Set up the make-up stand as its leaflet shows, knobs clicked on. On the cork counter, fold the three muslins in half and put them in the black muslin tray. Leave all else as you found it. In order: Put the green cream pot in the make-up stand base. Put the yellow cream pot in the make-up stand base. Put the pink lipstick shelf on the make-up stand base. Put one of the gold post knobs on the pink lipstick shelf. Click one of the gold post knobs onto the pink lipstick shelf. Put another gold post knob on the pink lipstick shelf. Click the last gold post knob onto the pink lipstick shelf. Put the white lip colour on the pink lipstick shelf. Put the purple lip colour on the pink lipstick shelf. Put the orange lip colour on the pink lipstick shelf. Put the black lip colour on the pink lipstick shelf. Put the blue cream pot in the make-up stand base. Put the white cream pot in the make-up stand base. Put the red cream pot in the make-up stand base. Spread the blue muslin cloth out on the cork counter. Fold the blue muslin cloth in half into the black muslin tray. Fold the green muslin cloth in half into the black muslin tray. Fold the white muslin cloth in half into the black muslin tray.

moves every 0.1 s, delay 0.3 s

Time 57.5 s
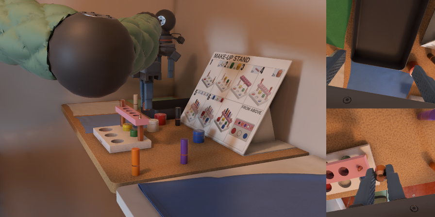C513 R488550503500600500540500408018e475503378 L501543619500600500539500408110e389536651

R497506502
hold
hold
R499498501
hold
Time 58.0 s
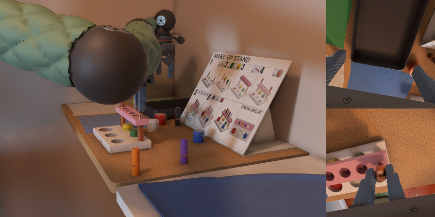C513 R484554511500600500540500408018e478507385 L501543619500600500539500408110e389536651

R499500501
R500502501
R500505501
R499506501
R498506500
R498506500
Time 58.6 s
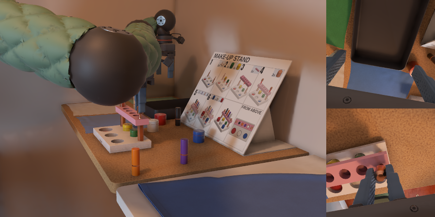C513 R484555511500600500540500408018e478507385 L501543619500600500540500408110e389536651

R499504501
hold
hold
hold
R499500500500500500512
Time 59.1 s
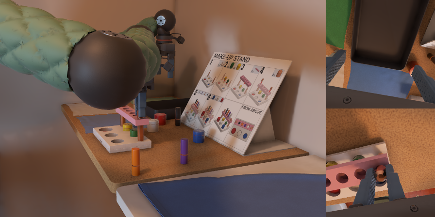C513 R484558511500600500540500408018e478509385 L501543619500600500539500408110e389536651

hold
hold
R498498501
hold
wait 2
R499493500
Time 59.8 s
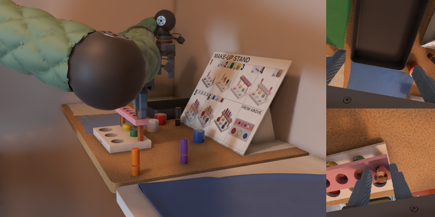C513 R484559511500600500540500408030e478509385 L502543619500600500539500408110e389536651

R499488500
R499485500
R499485501
R499490501
hold
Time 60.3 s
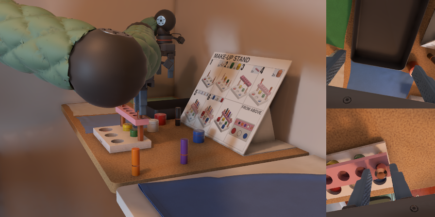C513 R484556511500600500540500408030e478508385 L501543619500600500539500408110e389536651

hold
R498499500500500500470
hold
hold
hold
hold
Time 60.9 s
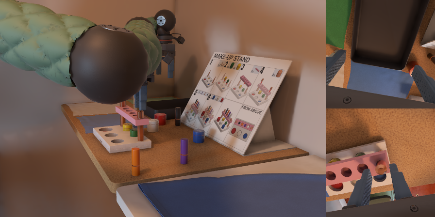C513 R484553511500600500540500408020e478507385 L501543619500600500539500408110e389536651

hold
R499500501
R499503501
R499505500
R499504500
R499505500
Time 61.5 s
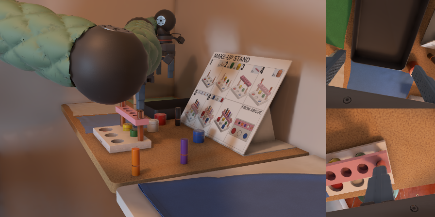C513 R484553511500600500540500408000e478507385 L501543619500600500539500408110e389536651

R499507500
R499509500
R499511500
R499512500
R499513500
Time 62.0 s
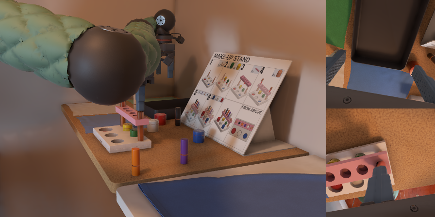C513 R484554511500600501540500408000e478507385 L501543619500600500540500408110e389536651

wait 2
R499508500
R498503500
R498498500
R498495500
R498494500
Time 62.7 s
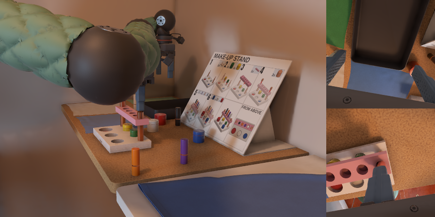C513 R484554511500600500540500408000e478508386 L501543619500600500540500408110e389536651

hold
hold
hold
R499499501500500500530
hold
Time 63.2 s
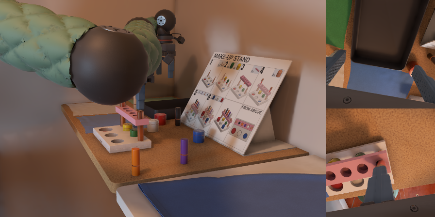C513 R484553511500600500540500408000e478507385 L501543619500600500539500408110e389536651

hold
hold
hold
hold
R499499500
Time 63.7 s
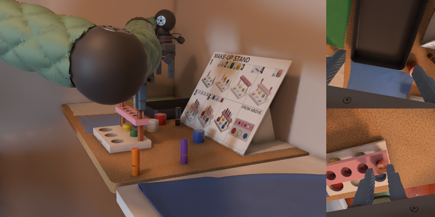C513 R484553511500600501540500408030e478507385 L502543619500600500539500408110e389536651

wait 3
R499504501
R499509501
R498511500
R498510500
R499506500
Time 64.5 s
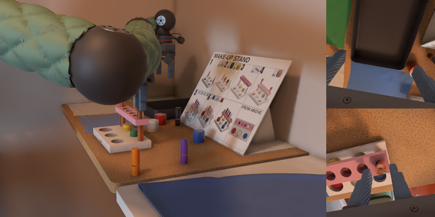C513 R484554511500600501540500408030e478507385 L501543619500600500539500408110e389536651

hold
hold
hold
R498499501499500500470
hold
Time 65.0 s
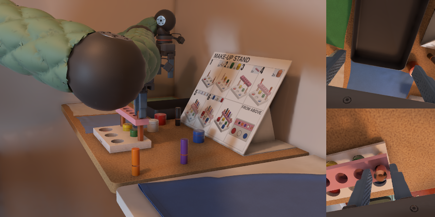C513 R484558511500600500540500408030e478509385 L501543619500600500539500408110e389536651

R499498501500500500500
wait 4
R499497501
hold
hold
R499496501500500500518
hold
hold
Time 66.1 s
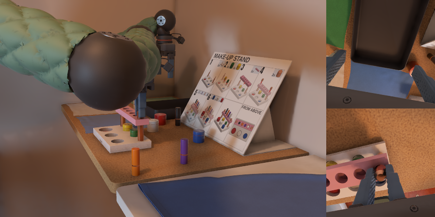C513 R484559511500600500540500408018e478509385 L502543619500600500539500408110e389536651

hold
R498499500
hold
hold
R499499500
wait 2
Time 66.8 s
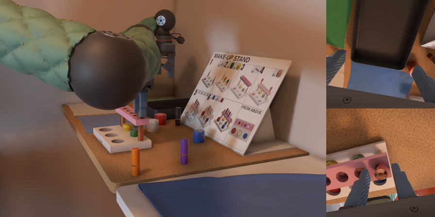C513 R484558511500600500540500408036e478509386 L501543619500600500539500408110e389536651

hold
R499488501e504494505
R499479500500501500500
R501477498500505499500
R503482495500509500500
R507488491500513500500
R511495488500517500500
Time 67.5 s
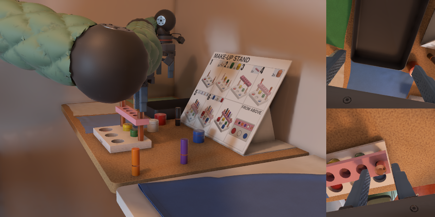C513 R484553511500600500538500408036e479506385 L501543619500600500539500408110e389536651

R512498487500518500500
R511499488500517500503
R510499489500517500500
R510499488500518500500
R510499488500517499500
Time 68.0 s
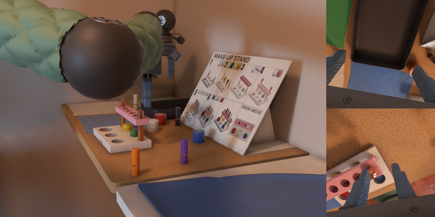C513 R489549505500600500512500401036e477504381 L501543619500600500539500408110e389536651

R510499488500517499500
R511499488500518500500
R511499489499518500500
R510499489499518500500
R510499489500517500500
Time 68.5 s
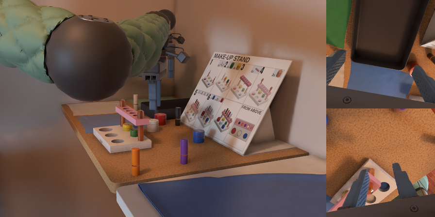C513 R496550499500600500479500402039e474504375 L501543619500600500539500408110e389536651

R510499488500517500500
R510499488500517500503
R510499488500517499500
R511499488500518499500
R511501488500517500500
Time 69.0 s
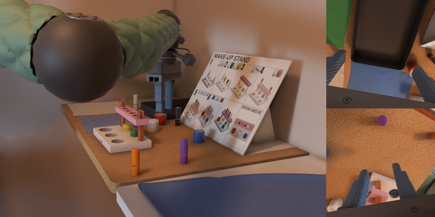C513 R502550492500600500448500414039e471503371 L501543619500600500539500408110e389536651

R511503488500517500500
R511507488500517500500
R511510488500517500500e498501498
R511511488500516500500
R510510489500515499500
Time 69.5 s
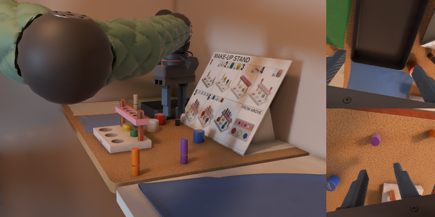C513 R509551486500600500424500435042e468503366 L501543619500600500539500408110e389536651

R507508493500511499500
R505505495500508500500
R502502497
R500500499
hold
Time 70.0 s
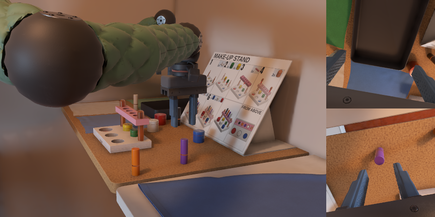C513 R514558480500600500410500457042e465503363 L501543619500600500539500408110e389536652

hold
R498498501
hold
R498498502 L498499501 B500499500
R497498503 L497499502 B501498500
R497498503 L497498503 B501497500
R497499503 L497498504 B501497500
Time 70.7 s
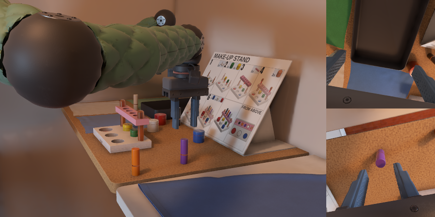C513 R515558480500600500409500459042e465503363 L501543619500600500539500408110e389536652

R496499503 L496498504 B501496500
R495498505 L495499505 B501495500
R495498505 L495499505 B501494500
R495498506 L495499505 B501493500
R495498506 L494498506 B502493500
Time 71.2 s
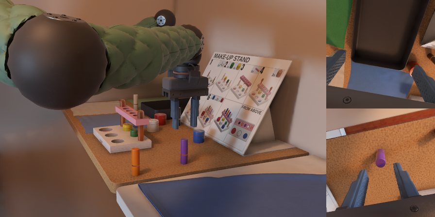C513 R515558480500600500409500459042e466504363 L501543619500600500539500408110e389536651

R494498507 L494498507 B502492500
R494499508 L493499508 B502491500
R493499508 L493499508 B502491500
R492498508 L492499508 B503491500
R492498509 L492499509 B503490500
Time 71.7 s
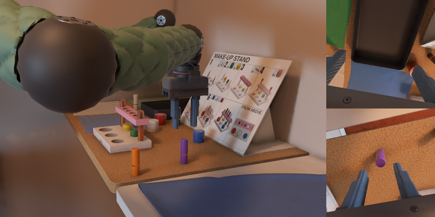C513 R515558480500600500409500459042e470505361 L501543619500600500539500408110e389536650

R492498511 L492499510 B503489500
R492498510 L492499510 B503488500
R492498510 L491499510 B503487500
R491499511 L490498511 B503487500
R490499511 L491498511 B503487500
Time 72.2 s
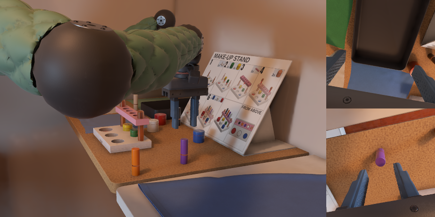C513 R515558480500600500409500459042e475506360 L501543619500600500539500408110e388536648

R490498512 L491498512 B503487500
R490498513 L490499513 B503486500
R490498513 L489499513 B504485500
R490498512 L489499512 B504485500
R490499513 L489499513 B504484500
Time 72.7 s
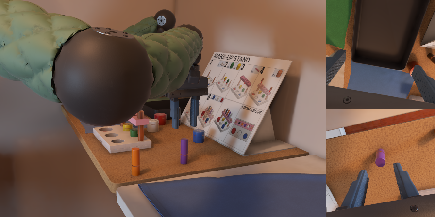C513 R515558480500600500409500459042e481508358 L501543619500600500539500408110e387536646

R489499513 L489499513 B503484500
R489498513 L489498513 B504484500
R488498514 L489498513 B504484500
R489499514 L489498514 B504484500
R489499514 L489499514 B504483500
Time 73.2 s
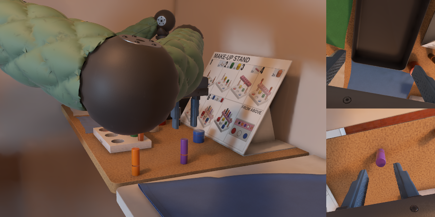C513 R515558480500600500409500459042e489510356 L501543619500600500539500408110e386535643

R489498514 L489498514 B504483500
R488499514 L488499514 B504483500
R488499514 L488499513 B504483500
R489499514 L488499514 B504483500
R489498513e507504517 L488498515 B504483500
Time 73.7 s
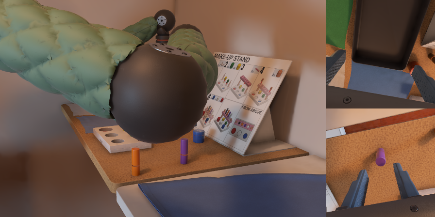C513 R515558480500600500409500459042e497512355 L501543620500600500539500408110e385535639

R488498514e508502519 L489498514 B504483500
R488498514 L489498513 B504482500
R489498514 L488498514 B505482500
R489499513 L489498513 B505483500
R490499512 L490499512 B504484499
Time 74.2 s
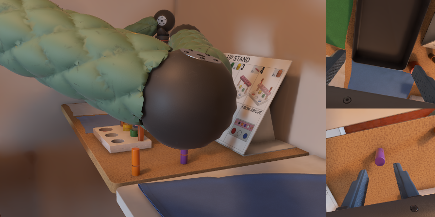C513 R514558481500600500409500459042e506514355 L501543620500600500540500408110e384534635

R489499513 L489499513 B504483500
R488498514 L488498513 B504483500
R489499512 L489498512 B504484500
R490499512 L490498512 B504485500
R490499512 L490498512e494495504 B504485500
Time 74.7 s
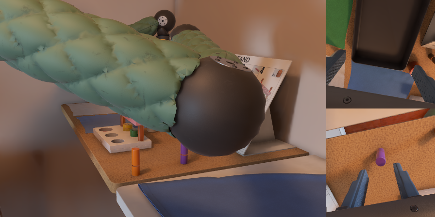C513 R515558480500600500409500459042e514516355 L501543620500600500540500408110e383532630

R490499512 L490498512 B503485500
R490499511 L490498511 B503485500
R490498510 L490498510 B504485500
R492498510 L491498509 B504486500
R492499511 L492498510 B503486500
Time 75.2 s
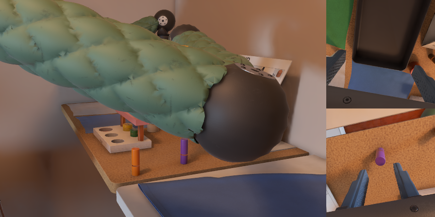C513 R514558481500600500409500459042e521518356 L501543620500600500539500408110e382530626

R492499510 L492498510 B503487500
R491499509 L491498509 B503487500
R491499509 L491498509 B503488500
R492499508 L492498508 B503489500
R493498508 L493498508 B503489500
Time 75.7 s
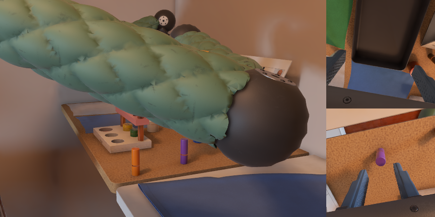C513 R515558480500600500409500459042e527520356 L501543620500600500539500408110e382529622

R494499507 L494499507 B502490500
R494499506 L494498506 B502490500
R493499506 L493497506 B502491500
R494499505 L494498505 B502492500
R495499505 L494498505 B502492500
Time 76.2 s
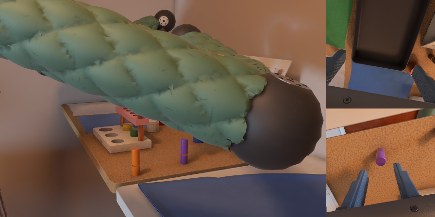C513 R515558480500600500409500459042e532521357 L501543620500600500539500408110e381527618

R495498505 L495498505 B502493500
R496499503 L496498504 B502494500
R496499503 L496498503 B501495500
R497499503 L497498502 B501495500
R497498502 L497498502 B501496500
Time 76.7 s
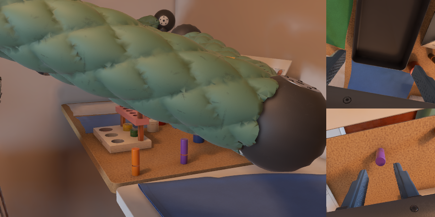C513 R515558480500600500409500459042e535522357 L501543620500600500539500408110e381526616

R497498501 L498498501 B501497500
R498499501 L498498501 B500498500
hold
hold
R499498499
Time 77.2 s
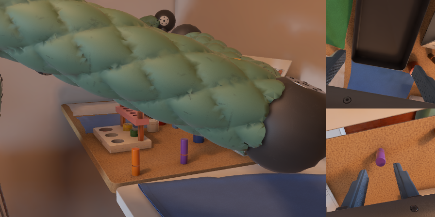C513 R515558480500600500409500459042e537523358 L501543619500600500539500408110e381526614

L499498499
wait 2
L499498499500501500497
L496499501500504500500e500493503
L493500503500508500491e494483507
L489500505500513500500e489479509
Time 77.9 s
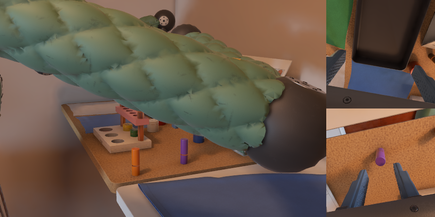C513 R515558480500600500409500459042e537523358 L501543620500600500539500408110e380526614

L487501507500516500493e487480508
L486501508500517500500e488486506
L486501508500518500494
L486502508500518499500
L486502508500518500494
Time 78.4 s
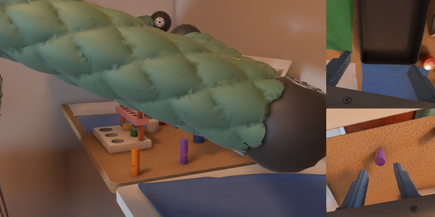C513 R515558480500600500409500459042e537523358 L496544623499600500519500402094e374517618

L486501508500517500500
L486502508500517500494
L486502508500518500500
L486502507500518500494
L485501508500517500500
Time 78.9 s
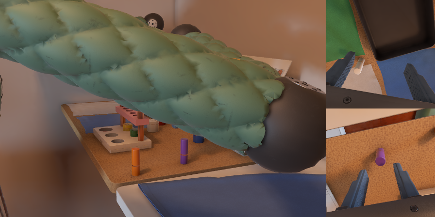C513 R515558480500600500409500459042e537523358 L489546628500600500486500401076e365512620

L486502508500517500494
L485502509500518500500
L484503510500518500494
L483503510500517500500
L484504510500517499494
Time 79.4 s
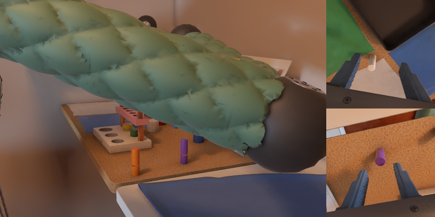C513 R515558480500600500409500459042e537523358 L482548633500600500455500411064e357508621

L486505509500518499500
L487505508501518500496
L490506506501518500500
L492506504500517500497
L493508504500516500500
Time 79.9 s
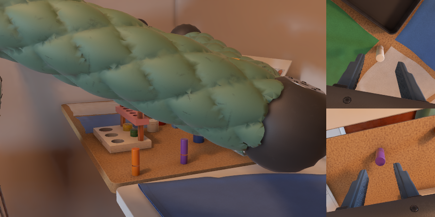C513 R515558480500600500409500459042e537523358 L474551638500600500428500431048e349504621

L494509503500514500500
L496509502500511500500
L497506502500508500500
L498502500
hold
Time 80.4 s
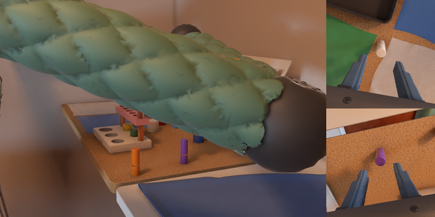C513 R515558480500600500409500459042e537523358 L470557641500600500411500455045e345502621

hold
L499498499
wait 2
L499497498
hold
L499496498
hold
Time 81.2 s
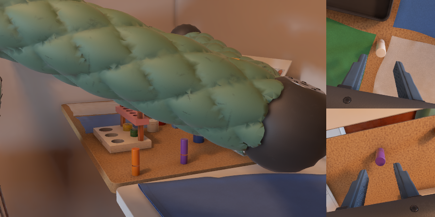C513 R515558480500600500409500459042e537523358 L470558642500600500409500459045e344502621

hold
hold
L499507498
L500516498
L500526498
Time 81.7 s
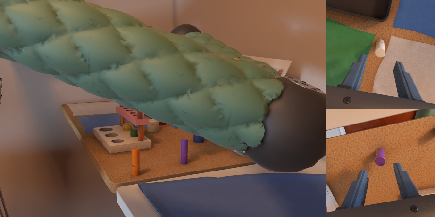C513 R515558480500600500409500459042e537523358 L469558641500600500409500459045e344502621

L501529498
L501524497
L500516498e508508499
L499507499
hold
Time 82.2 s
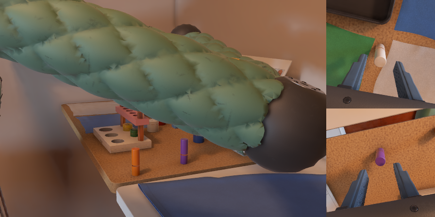C513 R515558480500600500409500459042e537523358 L470568641500600500409500459045e345506620

hold
L500497499501500500495
hold
hold
L499498499500500500495
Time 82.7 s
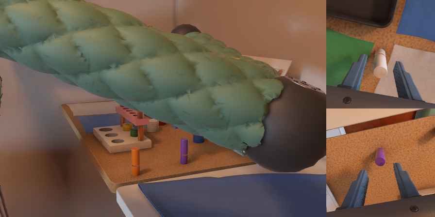C513 R515558480500600500409500459042e537523358 L470573641500600500409500459045e345506620

hold
L499498499500500500495
hold
L499498498500500500495
hold
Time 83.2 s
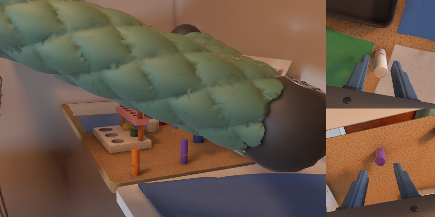C513 R515558480500600500409500459042e537523358 L470573641500600500409500459031e345506620

L499498499500500499495
hold
L499498499500500500495
hold
L500498499500500500495
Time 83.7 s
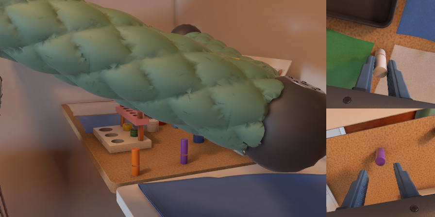C513 R515558480500600500409500459042e537523358 L470573641501600500409501459021e345506620

hold
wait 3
L499487499
L499474498
L500463497
L500458492
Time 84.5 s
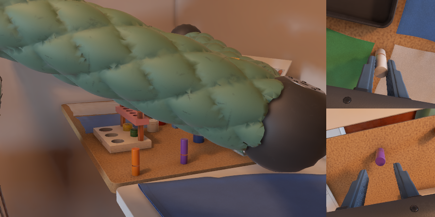C513 R515558480500600500409500459042e537523358 L470573641500600500409500459019e345506620

L501462482
L502469472
L503479461
L503485455
L503487452
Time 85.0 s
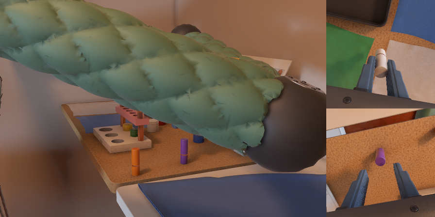C513 R515558480500600500409500459042e537523358 L470556637501600500409501459019e344502621

L504487451
L504488450
L503488451
L503488452
L504489451e522512499
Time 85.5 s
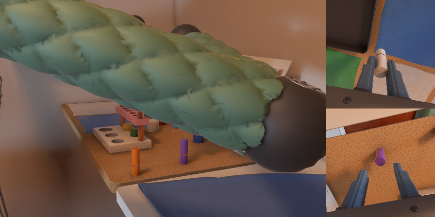C513 R515558480500600500409500459042e537523358 L472548615500600500409501459019e346502621

L504492450e524513499
L503495450
L503497449
L503497450
L503498450
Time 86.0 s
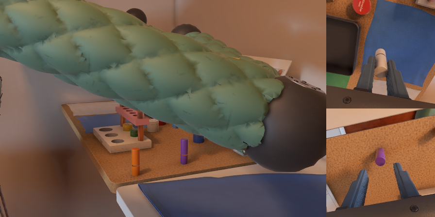C513 R515558480500600500409500459042e537523358 L475543589501600500409501459019e354507621

L503498450
L503498450e534507496
L503498450e536502496
L503498451e536497497
L503499449e541500494
